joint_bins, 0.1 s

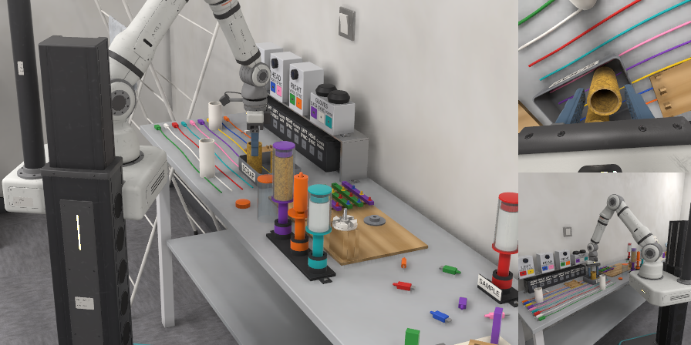R joints 46 34 119 0 26 34, 378 -323 78, 0 1 -100, 98 17 0, 57. Torso joints 518. Base. Camera -1940 -694 919, 92 14 -36, 15 -99 0

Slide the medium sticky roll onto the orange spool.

128 125 128 128 131 128 139 128 128 128 128
